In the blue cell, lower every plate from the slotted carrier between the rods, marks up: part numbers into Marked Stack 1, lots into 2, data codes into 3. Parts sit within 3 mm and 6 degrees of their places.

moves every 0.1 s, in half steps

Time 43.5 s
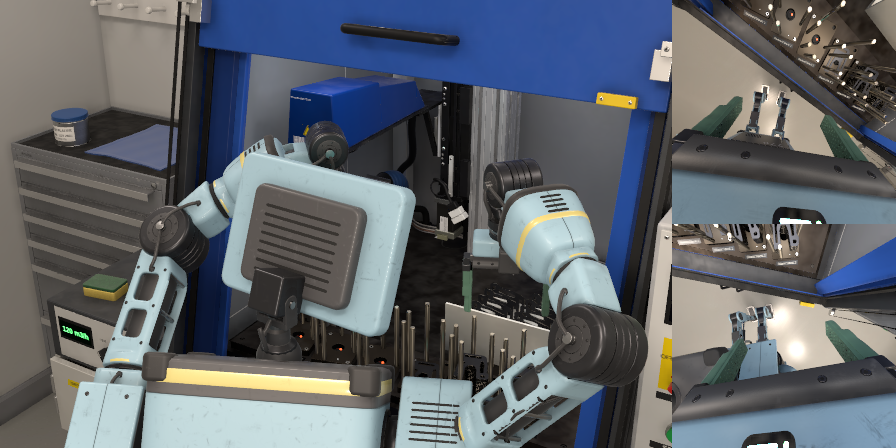C524 R554694585500600500599500484110e572667515 L485696639500600500599500485110e418677624

hold
L500502500
R500502500e502496499 Le497496503
Re505490498 Le494492505
Re507484497 Le492488506
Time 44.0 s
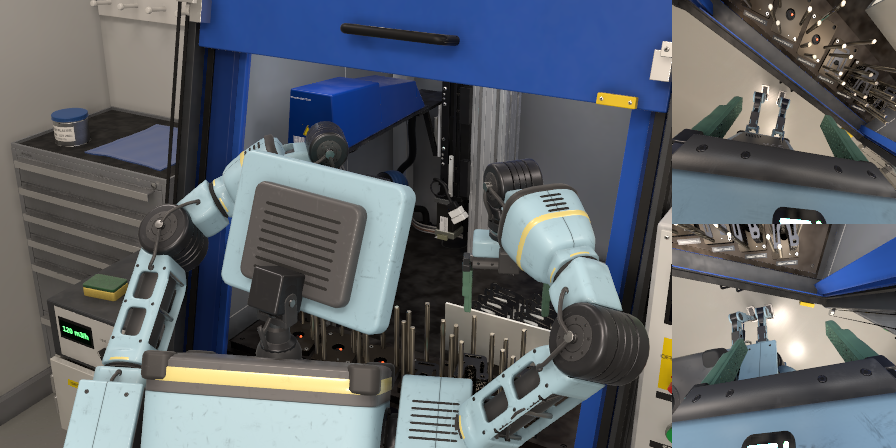C524 R554694585500600500599500484110e573666514 L485696639500600500599500485110e418676625

R501502502e507480497 Le490486507
Re508476494 L501502502e488482508
Re508472494 Le486478508
Re510468493 L500502500e486476508
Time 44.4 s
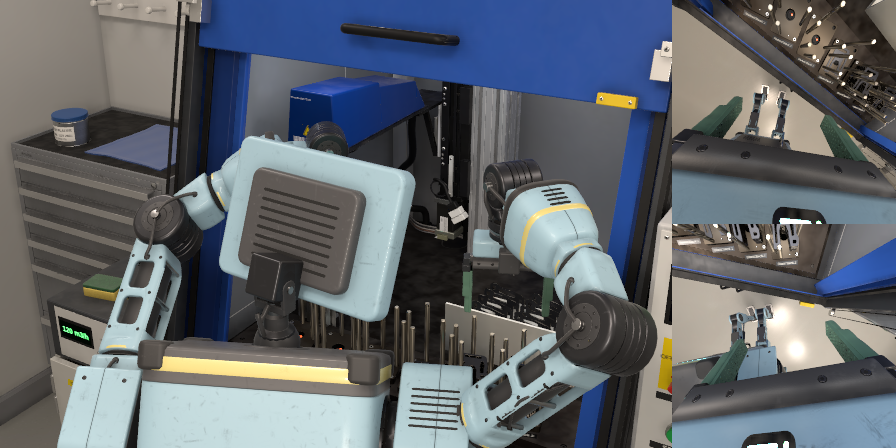C524 R554694585500600500599500484110e574661513 L485696639500600500599500485110e415672626

Re511468495 Le488476508
Re511466495 Le487476506
Re509464496 Le489474505
R498500501e509464496 Le490474502
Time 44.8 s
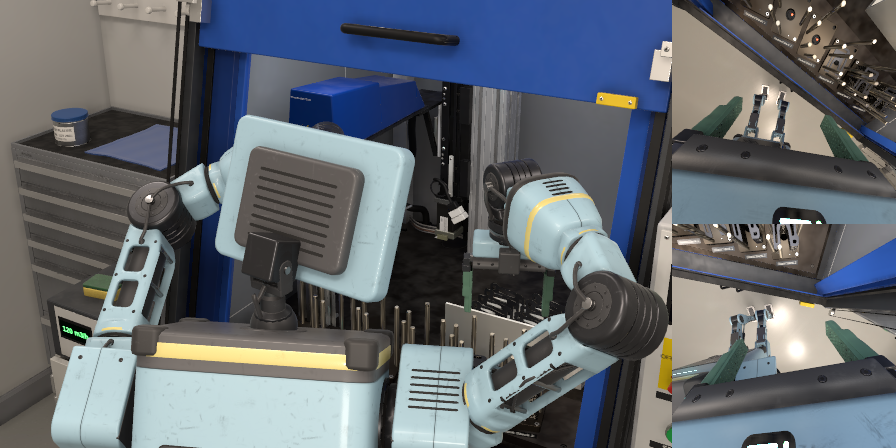C524 R554694585500600500599500484110e576654512 L485696639500600500599500485110e413667627

Re508466499 Le492476501
R500500500e508468499 L500500500e493478499
Re505472498 L500498500e495480498
R500498500e504478498 L500498500e497486497
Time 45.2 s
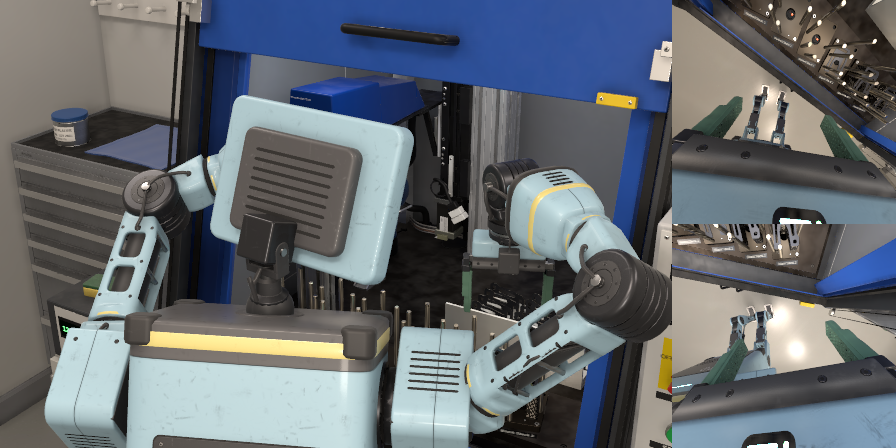C524 R554694585500600500599500484110e578647511 L485696639500600500599500485110e411662627

Re502486499 L500498500e497490499
hold
hold
hold
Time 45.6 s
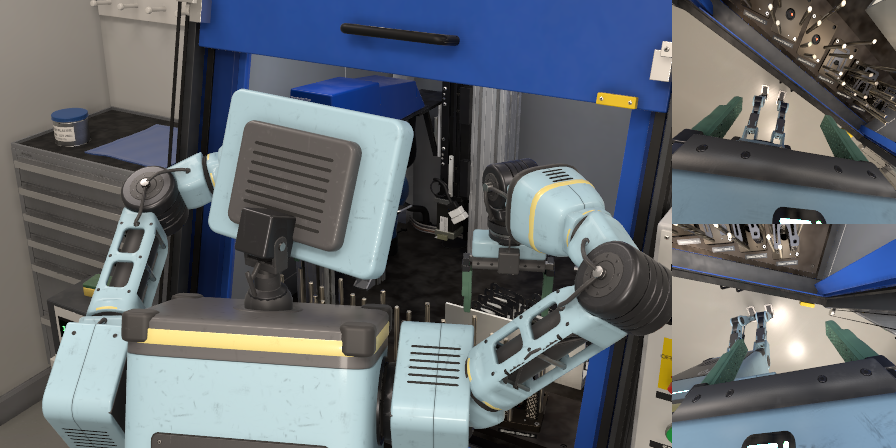C524 R554694585500600500599500484110e578645511 L485696639500600500599500485110e411661627

hold
R515498513502508499496e510504513 L510502484490498493496
R529498531501516497490e523510527 L523506463480496485485
R538502540501522497500e531518539 L540510438465492476500
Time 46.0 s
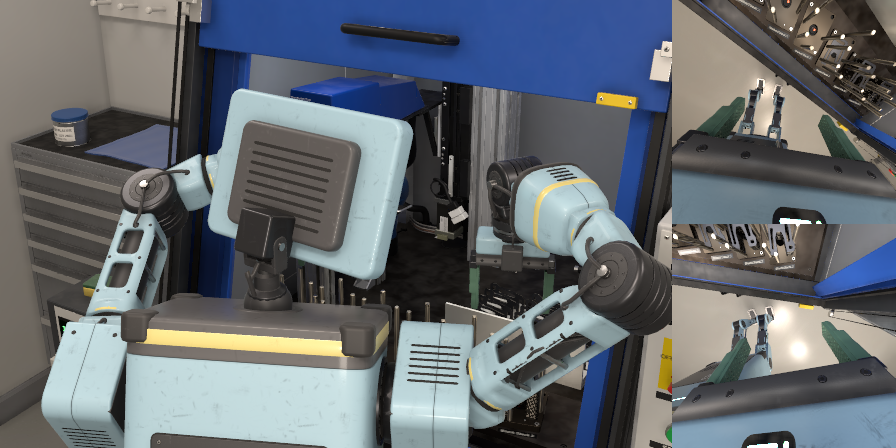C524 R557694588501600500598499478100e581646514 L487697635506600493599493486096e411662628

R540502539501522497500e523512536 L553508417450490468487
R527500525502516499500e509504520 L555494403441486465500
R509498509 L549478399436482470488
L542462402432480476500
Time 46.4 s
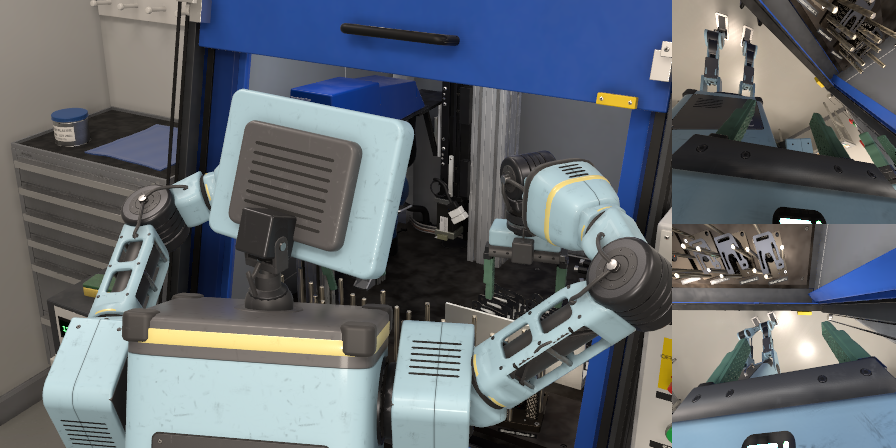C524 R563694593501600501594499467100e584648519 L498696616530585456595469505071e409673634

R500498500 L538450408429480479488
L533442422427478485500e490554518
L529436432425478490488e491554515
L524430445426478496500e492550512
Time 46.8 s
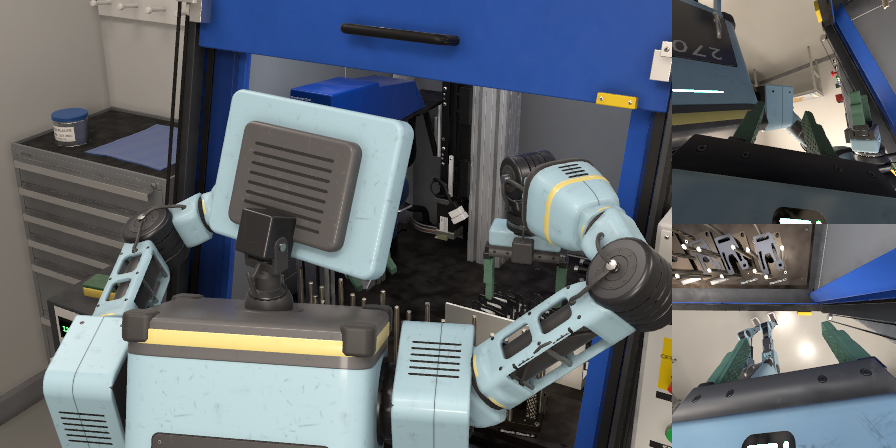C524 R563694594502600501595499467100e584648519 L506685599547549427588470537047e407685637

L521430460428480502489e493548510
L519434474428480506500e497546508
L519440485430480510489e494544507
L523446496430480514500e494538505
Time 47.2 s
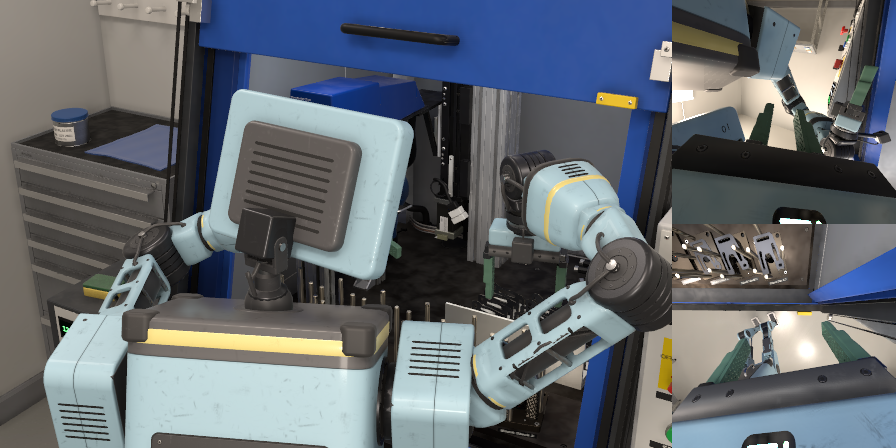C524 R563694593502600501595499467100e584648519 L510671592559510420581499559024e406694639

L526452508429478519497
L528460518431478522500
L527468525434478523500
L527466530435478525500
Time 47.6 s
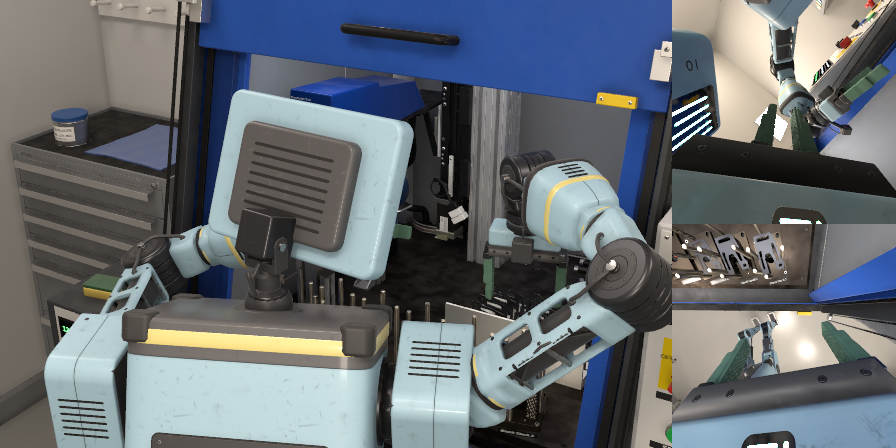C524 R563694593502600501595499467100e584648519 L516662596572482433567543560021e405699640

L523460531433478526500
L519462533433478526500
L518470536434476528500
L516482541435476527500
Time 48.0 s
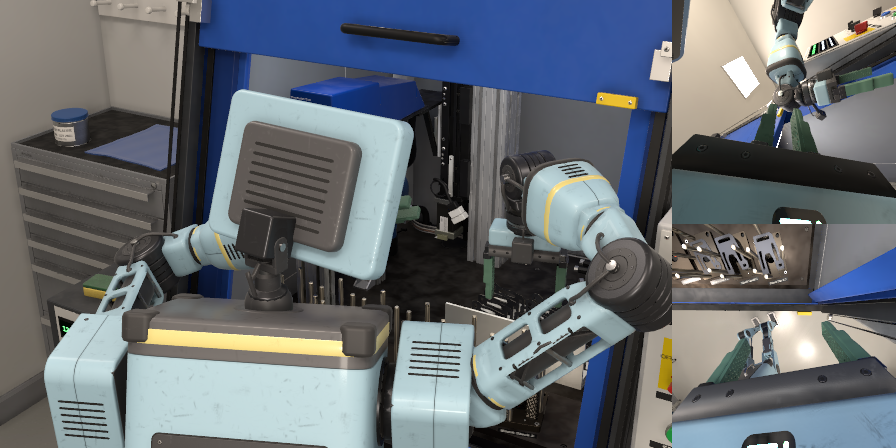C524 R563694593502600501595499467100e584648519 L521654603586470459546580538021e402696640

L513494543438476528500
L510506537449478523500
L505508526464484516500
L502506514480492509500
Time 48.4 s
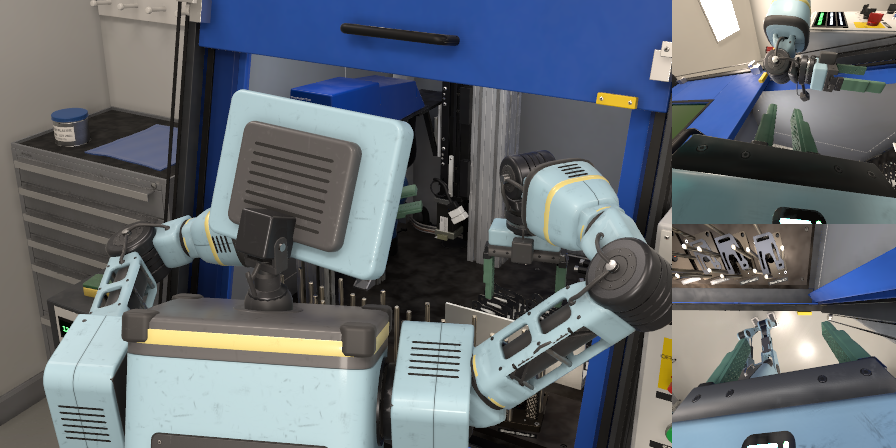C524 R563694593502600501595499467100e584648519 L523654610595474484527596509021e399691639

hold
hold
hold
B501502500
B504506500
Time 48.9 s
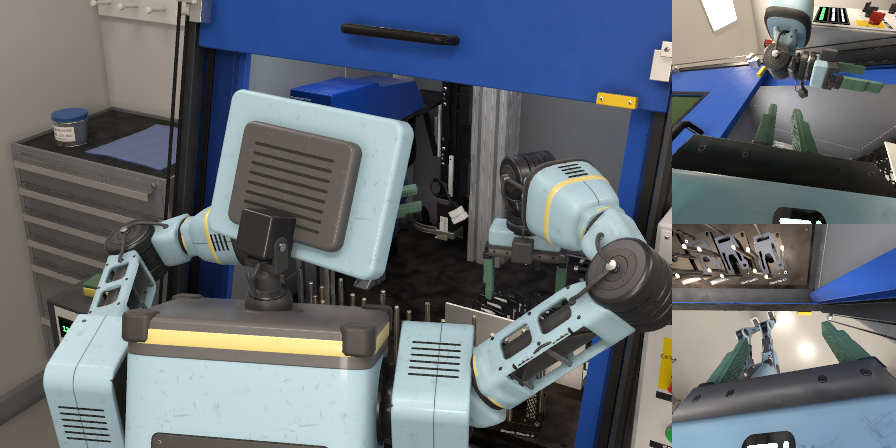C524 R563694593502600501595499467100e583648519 L523655611596475485526596507021e398690639

B509513499
B514520498
B517526498
B520530498
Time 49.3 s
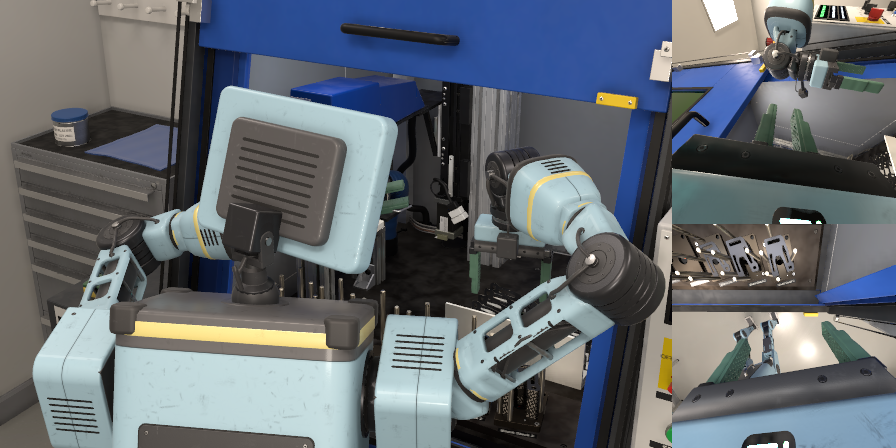C524 R556694600502600501594499467100e577648525 L516655617596475485526596507021e392690646

B522533498
B523534498
B522534498
B520531498
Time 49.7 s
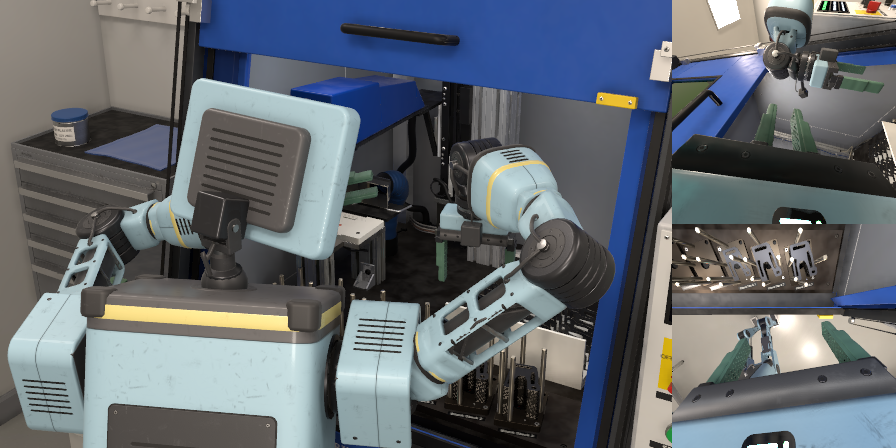C524 R544694611502600501594499466100e564648536 L504655629596475484526596507021e380690658

B518527498
B515523499
B511517499
B507510499
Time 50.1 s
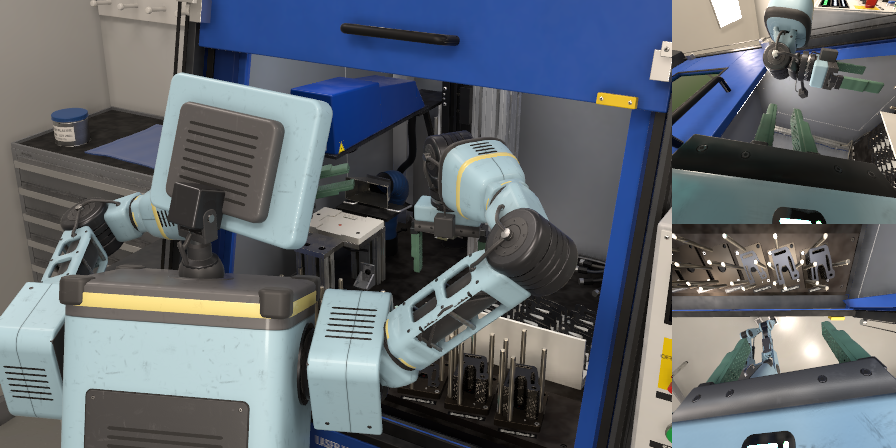C524 R535694619502600501594499466100e555648544 L495655638595475484526596507021e371690667

hold
R505502496500500500500
hold
hold
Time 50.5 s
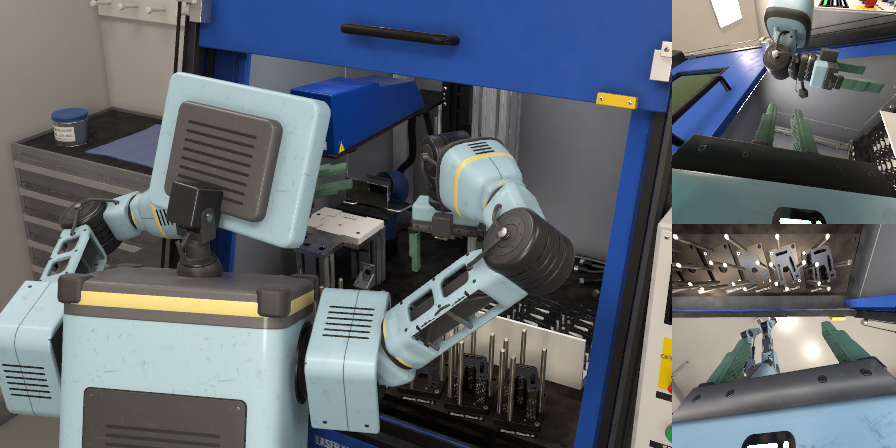C524 R535694619502600501594499466100e554648545 L495655638596475484526596507021e371690668

hold
hold
hold
hold
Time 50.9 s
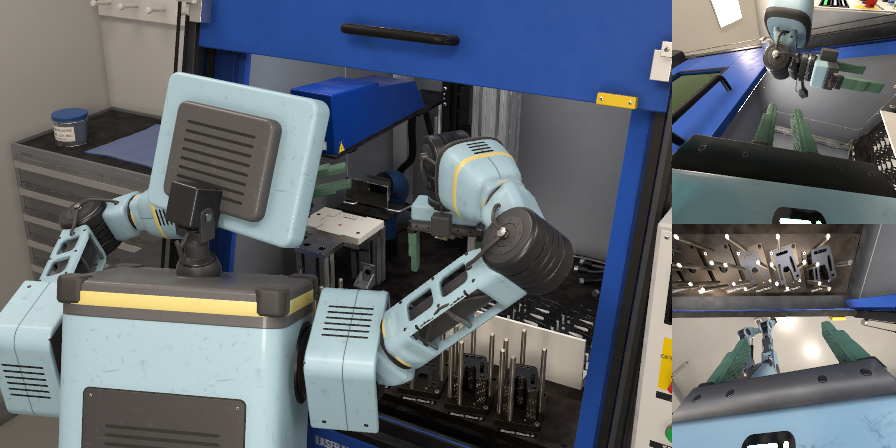C524 R534694620502600501594498466100e554648545 L494655638595475484526596507021e371690668

R516502515500508500497 L501508508490496507500
R534506533501520497486 L499518518477488512500
R560512556500536496500 L496536530463480521500
R581516573502548495490e507496560 L493552543450472529500
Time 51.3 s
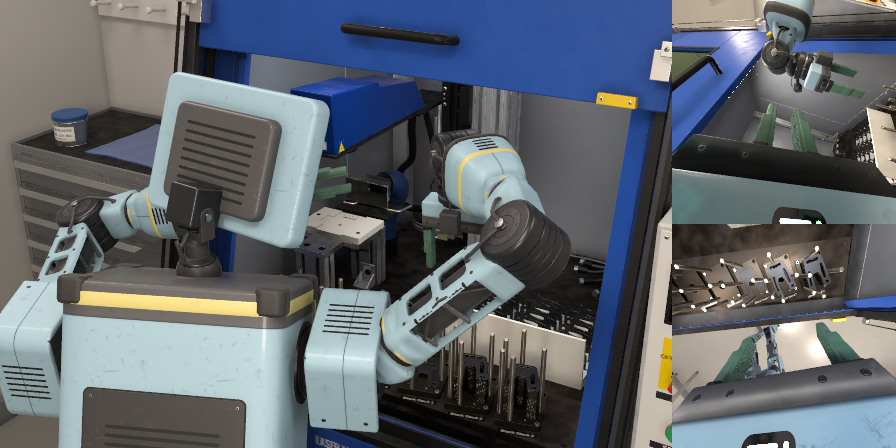C524 R542695626504600501588497452086e554646550 L494659641598482495518598493021e369688667

R593522581504554494500e510500570 L482566548443466534500
R598530581504558494489e507500574 L471578544445460538500
R600536580503562492500e511512578 L456588539448456541500
R601544578505566491489e509516584 L444594532451456542500
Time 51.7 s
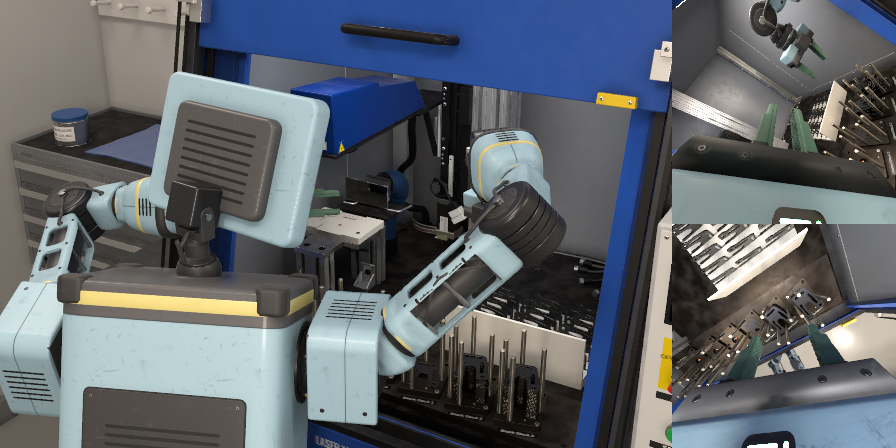C524 R562701644508600500560495420065e556647566 L488675651596513525499590456021e364681665

R604554574504570489500e505522585 L431594518453460541500
R601556569506574489490e508532586 L425580499456466538500
R593562561506576489500 L425562479461476531500
R587564551506578489489e502540582 L435540463467486524500
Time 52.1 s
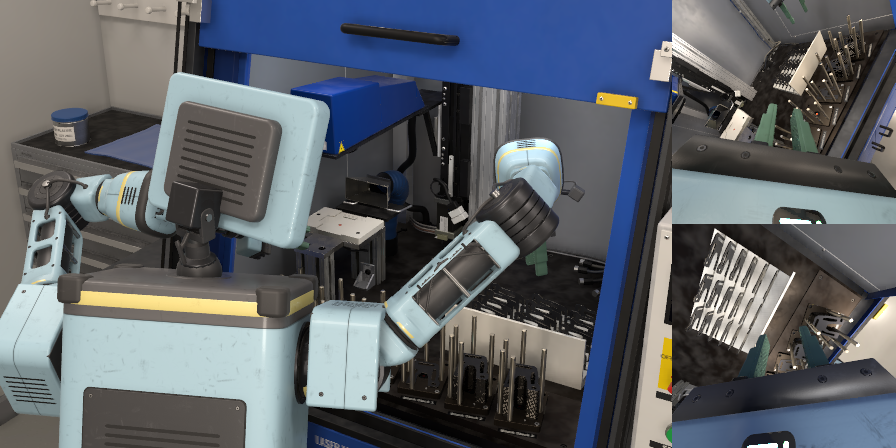C524 R583713658514599497510495401043e557653585 L472692651580547537492569428021e358675663

R575566541506578489500e502544574 L455522468478494514500
R564566530507576490490e507552560 L477510478488498508500
R550568519507570490500e508548547
R537566505505562491500
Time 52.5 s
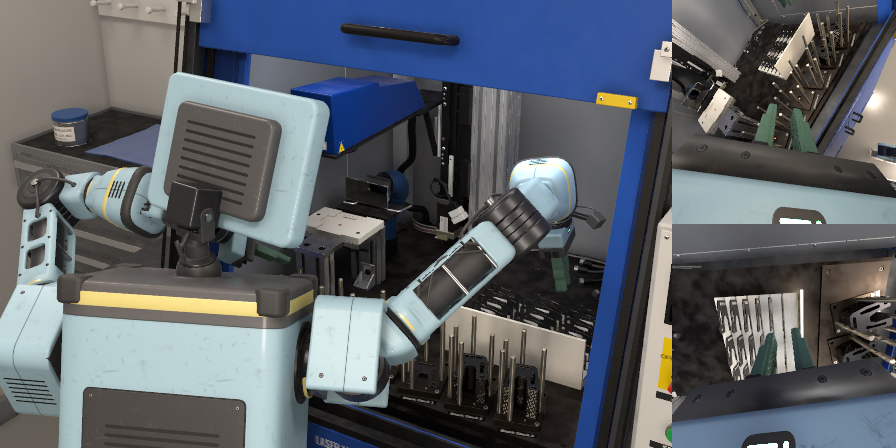C524 R597728665517598491456499410022e558664599 L465696646575557534491560421021e356673661

R520550495504544494500
R504536489503526497500 L499500498
R499518492
hold
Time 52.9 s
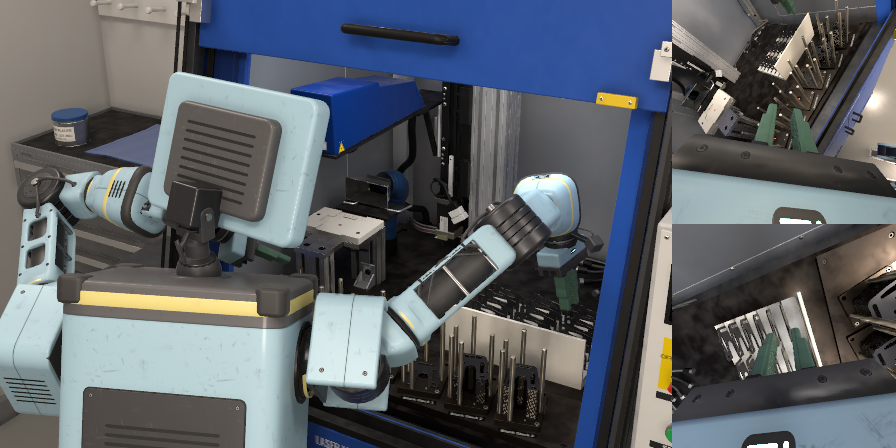C524 R600736664517598489436502423022e559666601 L466695646575557534490560421021e356673661

hold
hold
R502508499500498500500
R503520497498496501500
R505534498498492501500
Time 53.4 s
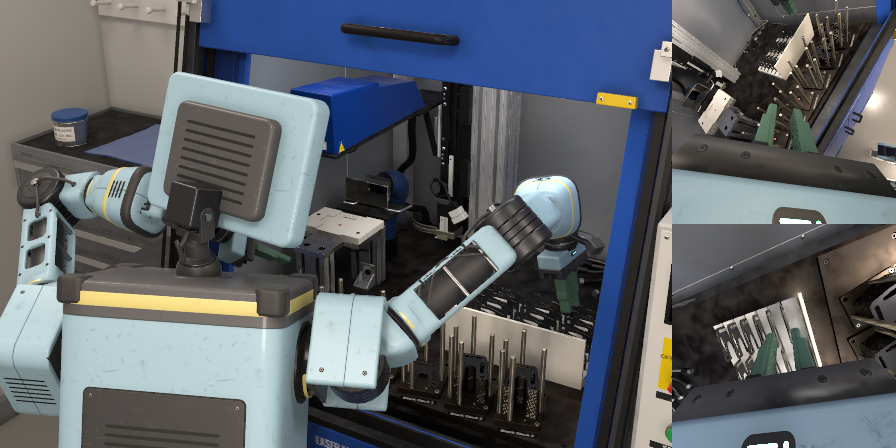C524 R600738663517598489438502422022e559667601 L466695646575557534490560421021e356673661

R508544499498488501500
R509552496498486501500
R511554495498488501500
R511554495498492501500
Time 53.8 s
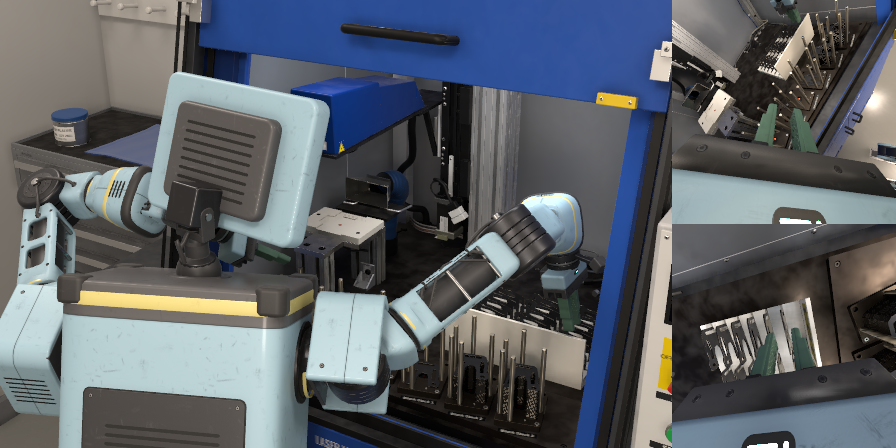C524 R602749663518598489445500416022e561672602 L466695646575557534490560421021e356673661

R511552495
R509552496
R508550494
R506540495
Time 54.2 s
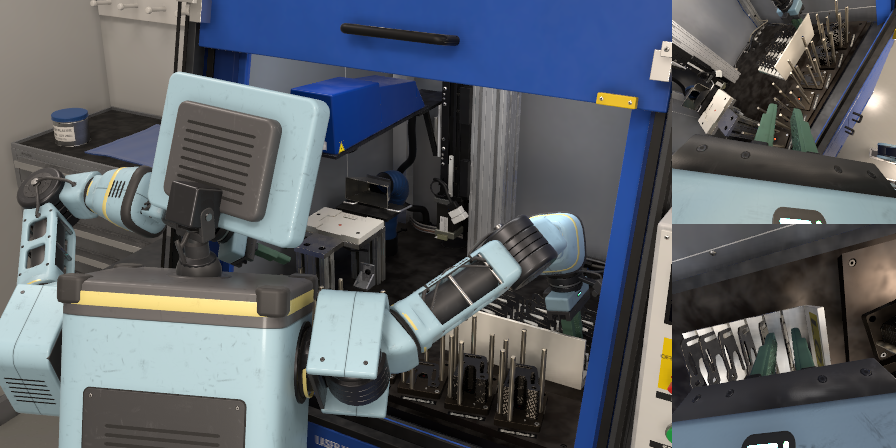C524 R604760662518598489446500416022e563677603 L466695646575557534490560421021e356673661

R505530496
R504518498
R502508499500498500478
hold
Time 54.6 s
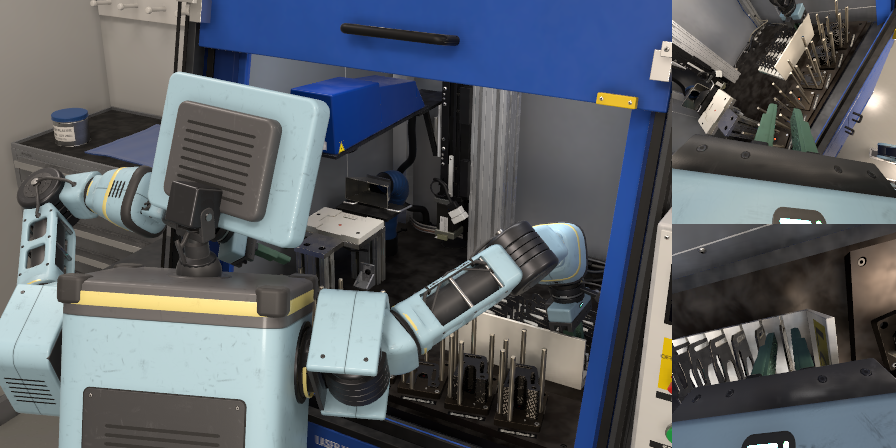C524 R605764661518598489446500416014e563679604 L466695646575557534490560421021e356673661

hold
hold
R500498500 L501500502
R500486500 L508502514
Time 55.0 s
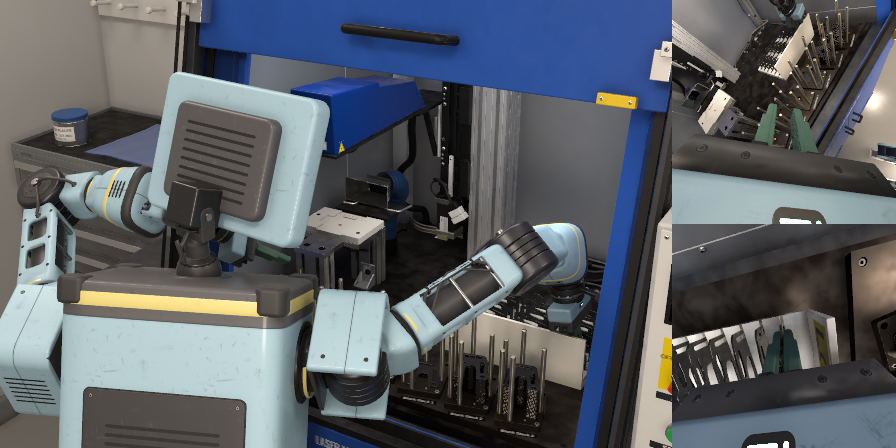C524 R605764661518598489447500415002e563679604 L466695646575557534490560421021e356673661

R500468500 L519506527
R498438501 L535512548
R498408501501500502500 L549516566
R493392508502498504500 L556520576
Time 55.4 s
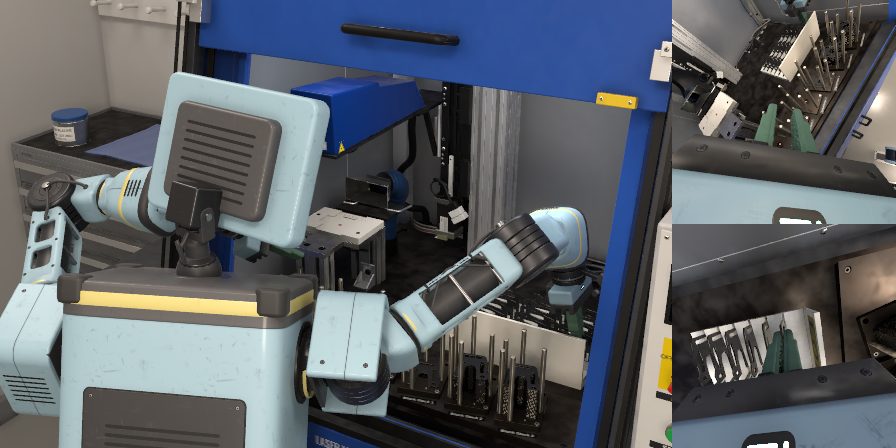C524 R605752661518598489447500415002e563674601 L473698656575557534490560421021e360677664

R481392517504492505500 L557520578e536524512
R457412541510478508500 L556518576500498500500e541516508
R433434561517468512500 L552516571e541520508
R411452575521458517500 L539512553499500498500e528512505
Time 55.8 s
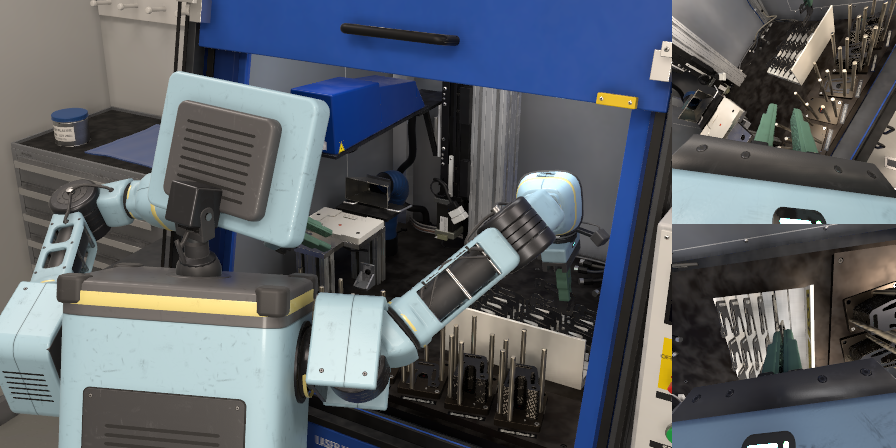C524 R596732669512599499460504409002e560666599 L485701672574558534490560420021e369681666

R397468579522454519500 L524512533e519508503
R389472574524454520500 L509502516e507504501
R382472569524454520500 L502498504e504502500
R379480559524454520500
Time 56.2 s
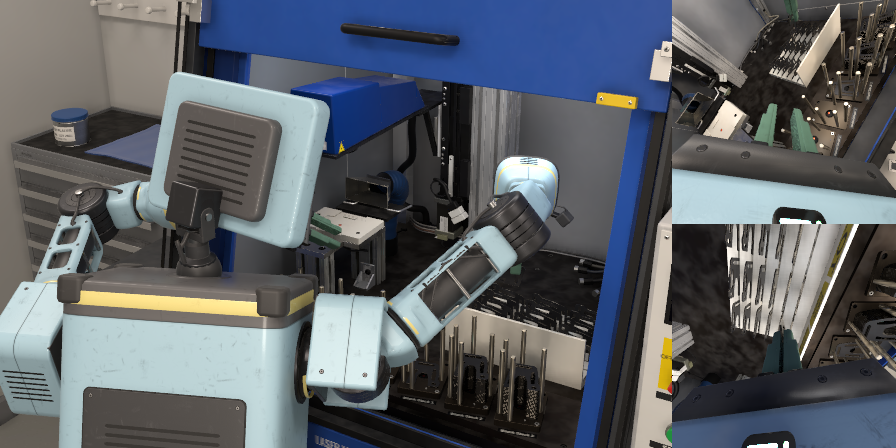C524 R572726685496598517492517402002e558665600 L488703676575557534490559420021e371683666

R377480553524454520500
R375482543522456519500
R371482536522456519500
R370482528522456519500
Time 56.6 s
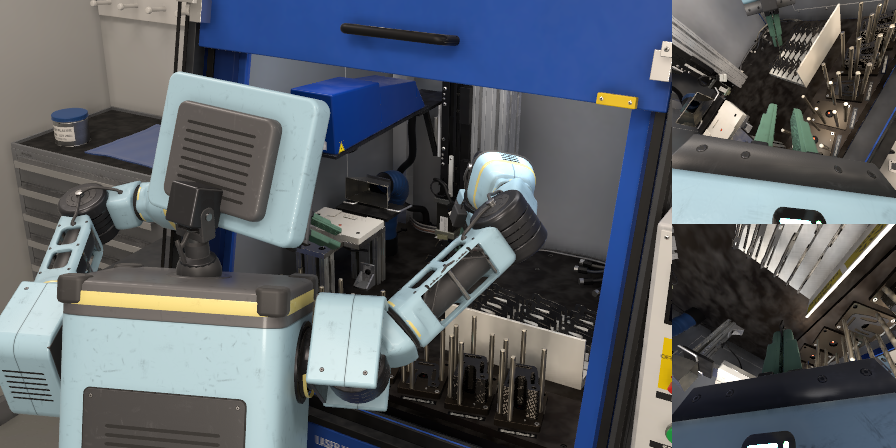C524 R545721695475593528521534408002e558665602 L488703676575557534490559420021e371683666

R370482519522456519500
R369482511522456519500
R369482502522456521500
R370482493522456521500
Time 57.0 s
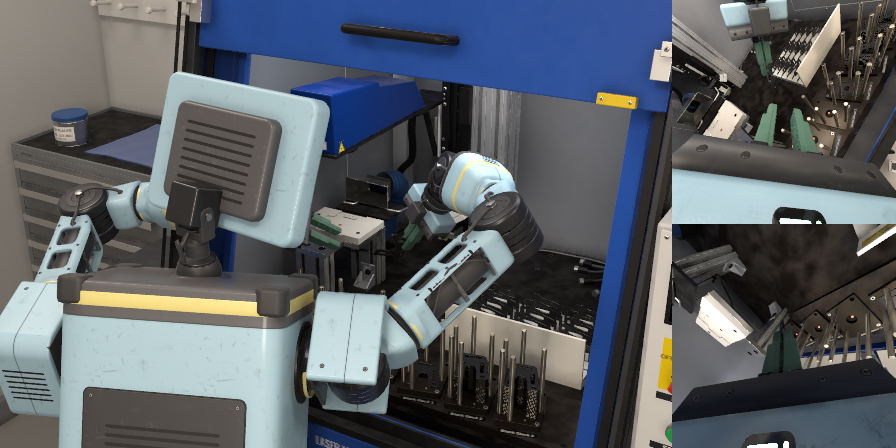C524 R517717697453583531543552426002e557667604 L488703676575557534491559420021e371683666

R376482488522458519500
R399486484517466514500
R425490485512476512500
R461494491506486508500
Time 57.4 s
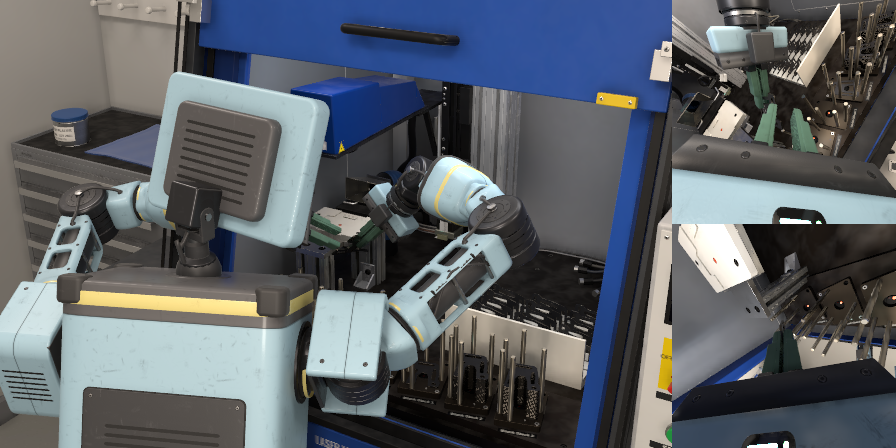C524 R495714694437573527553565446002e557669607 L488703676575557534491559420021e371683666

hold
hold
hold
R500500500 L509500505503494497500
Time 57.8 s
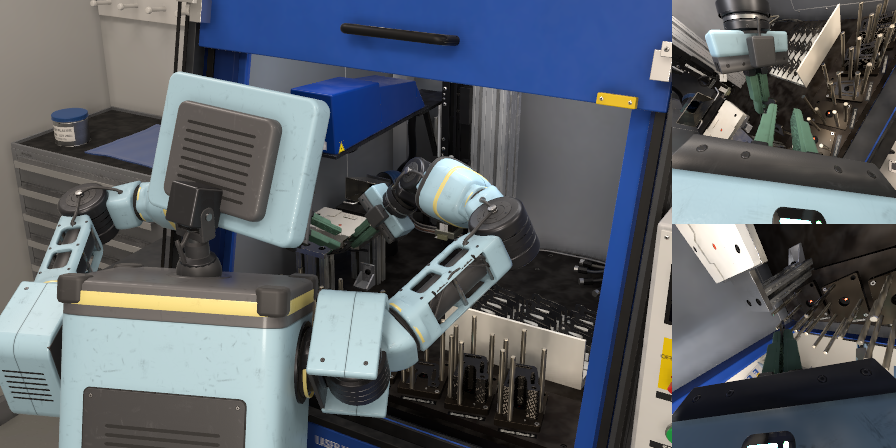C524 R494714694436572526553567447002e557670607 L488703676575557534490559420021e371683666

L518502510505484491500
L523508516511472482500
L523512522518462472500
L520512526521456464500
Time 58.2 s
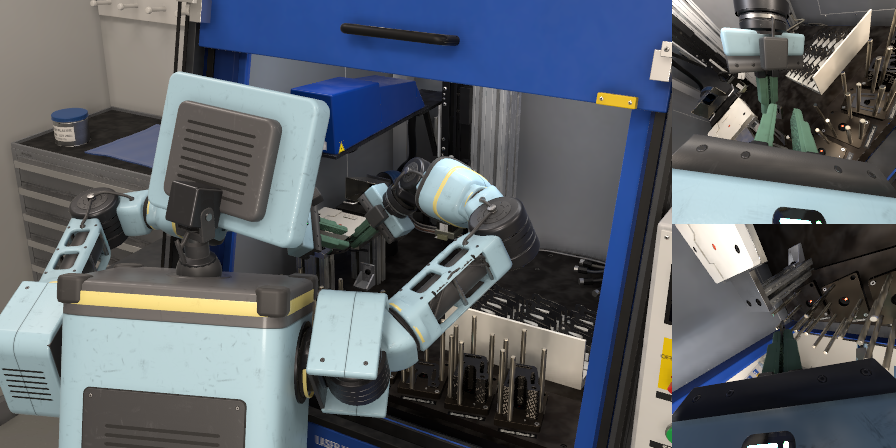C524 R494714694436572526553566447002e557670607 L492705680573544552513566426021e377686667

L515510524522454462500
L511508519521460464500
L507506515519468469479
L502502510511480482500
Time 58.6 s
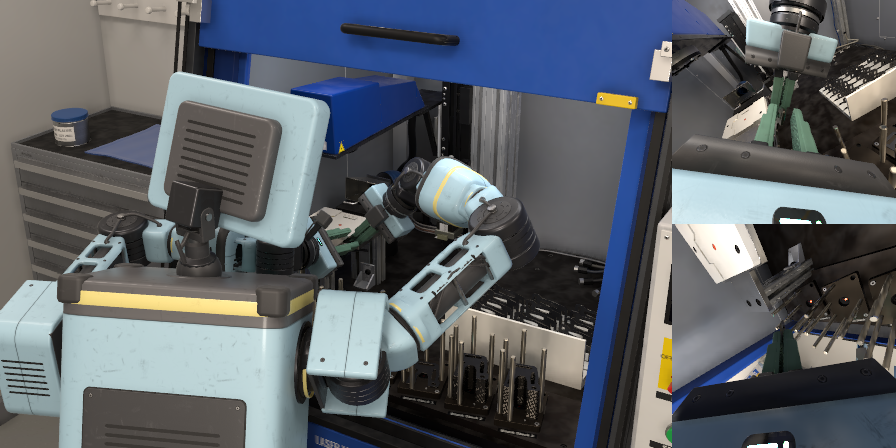C524 R494714694436572526553566447002e557670607 L495706684562517577550567445016e388698667

hold
hold
R498500501500500500520 L500502500
hold
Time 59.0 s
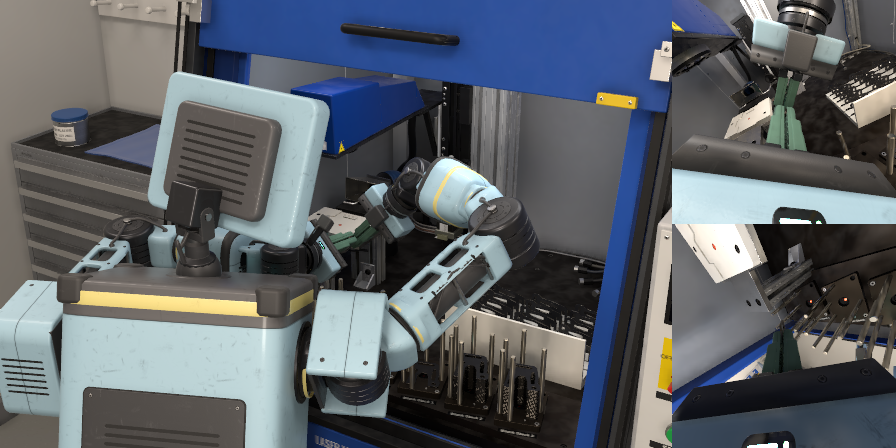C524 R494714694436572526553567448003e557670607 L495706684560513579554567448002e389699667

hold
hold
R502498499
R509490496
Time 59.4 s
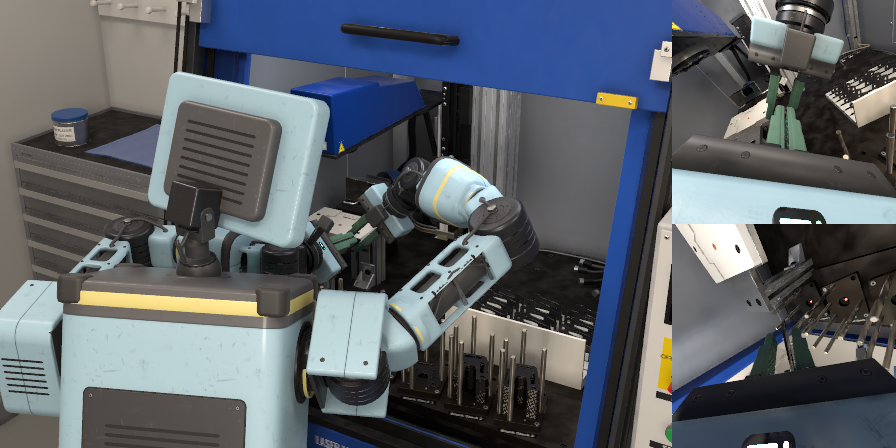C524 R494714694436572526553567447022e557670607 L495707684560514579553567448002e389699667

R521482493500502500500
R546480495495512498500e511498482 L501500497502502504500
R571486501489522494500 L499502494504504509500
R591502512483534492500 L498508490507508521500e493472499
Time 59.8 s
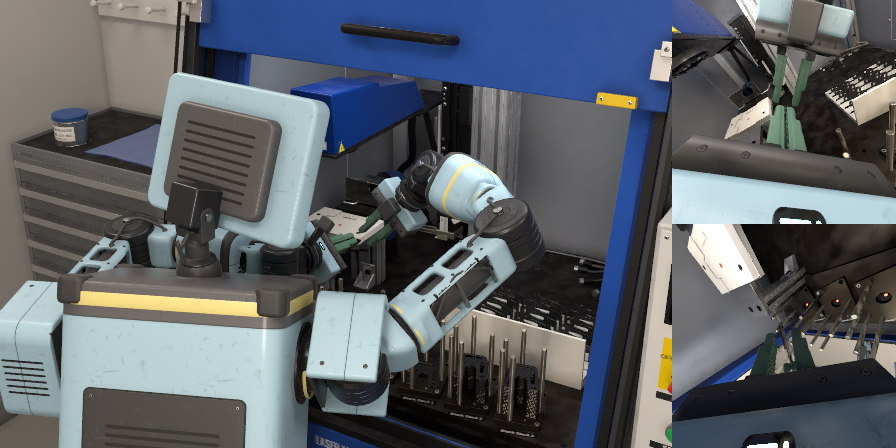C524 R503710693440574529550563440022e559669603 L495707684561515578550569448002e389699667

R599520519478542490500 L495512485511512534500
R604532517475548487500 L494516481513514543500
R606536511475550487500 L493518479513516544500
R609532504475550487500 L493516479514516546500
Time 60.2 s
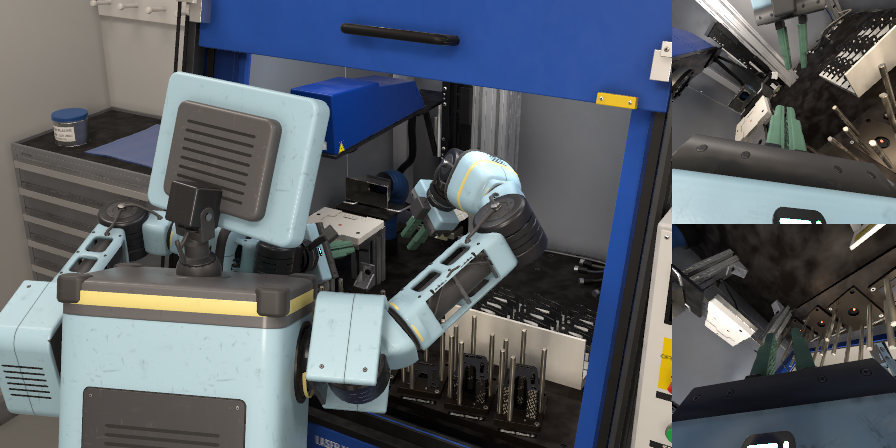C524 R525716697456584532529547417022e558666602 L494710680563526574523584451002e387690666

R609534495475550487500 L493516479514516546500e501448488
R605534485475550487500 L493516479512516547500e502444486
R605536479475550487500 L493518479512516547500e506448484
R601536472474550486500 L493516479514518546500e510450482
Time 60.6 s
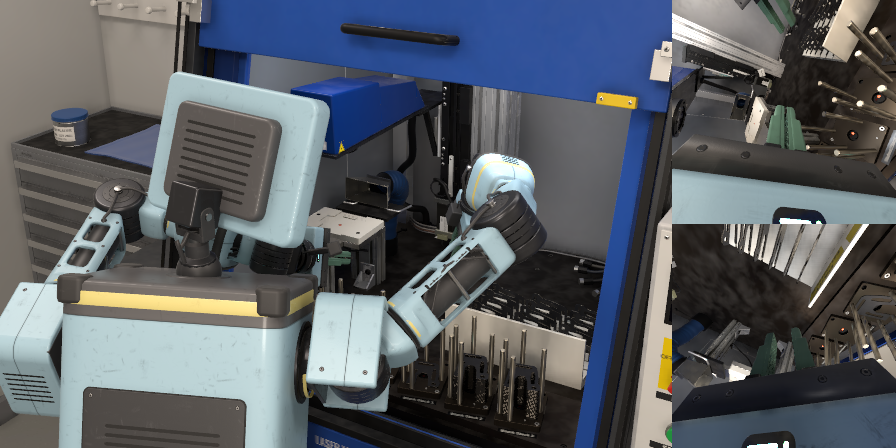C524 R548723694476593528499528404022e557665602 L492714676560540570486591460002e387679663

R599536466474550486500 L491516480514516546500
R593536458475550487500 L490518483513514543500
R588538452475550487500 L491520484510512537500
R583538445475550487500e503510503 L495518489507510525500
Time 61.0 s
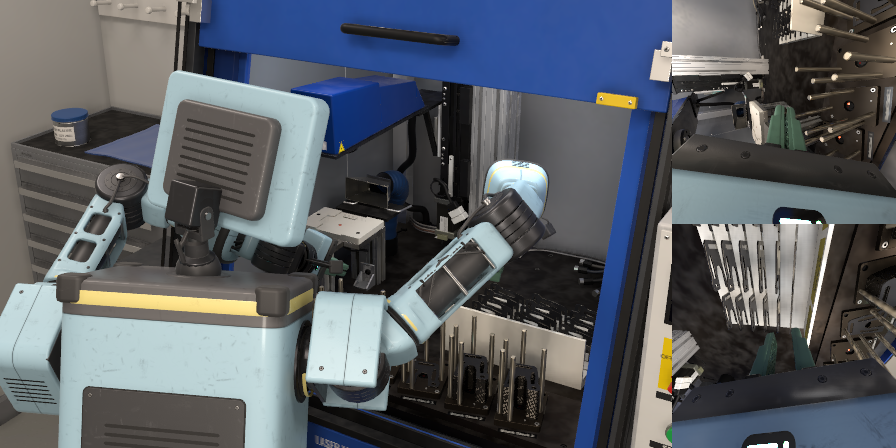C524 R569731686493599515464511407022e557664603 L490718672553551568455584471002e390671659

R576540444475548487500 L498516495504506514500
R561544451478540490500 L499512498
R541538464485530491500
R521534478491516495500
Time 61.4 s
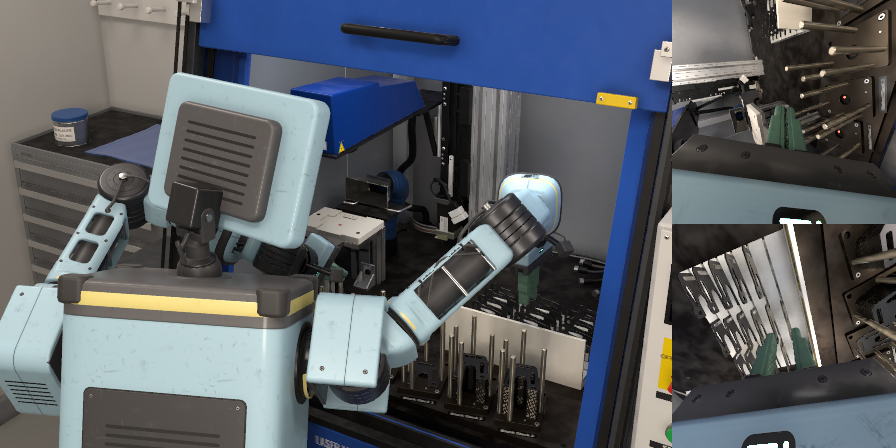C524 R582740675502600500438501421022e558667604 L490720671551553567449582474002e391671659

R507520492
hold
R500504500500500500500
hold
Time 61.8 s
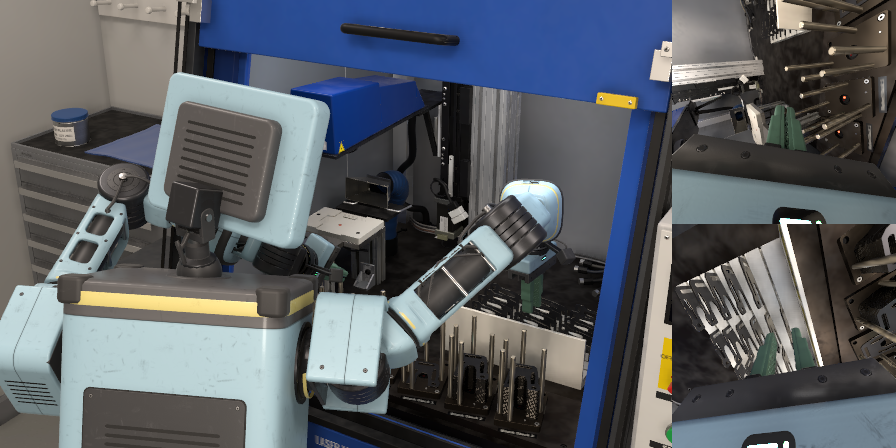C524 R583743674503600498437501423022e558668604 L490720671552553567449582474002e391671659

hold
R500508500500496500500 L501502502
R500518500500490500500 L503506503502500499500
R500534500498486501500 L506512504
